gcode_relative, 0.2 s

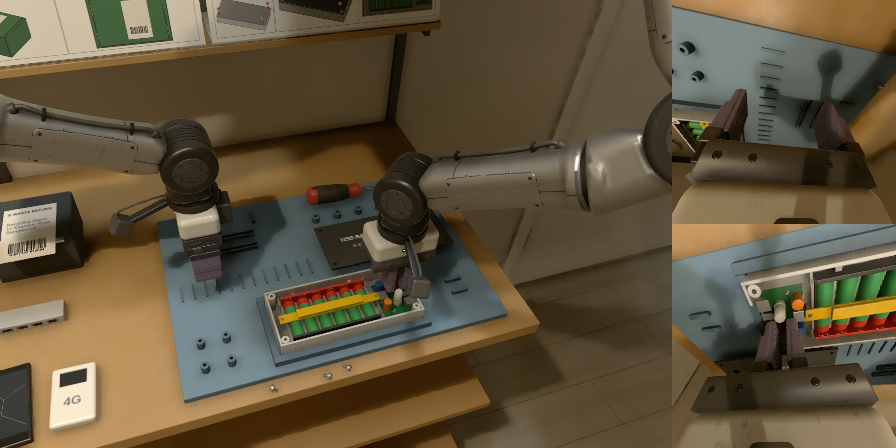R -21 -65 56, 0 0 -100, -1 100 0, 10. L 89 198 79, 0 0 -100, 100 0 0, 82. Base. Camera -503 213 688, 67 -25 -69, -31 -95 4

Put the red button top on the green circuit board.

T1 G91 G1 X0.1 Y0.2 Z-0.4 A0.0 B0.0 C0.0 S25.3
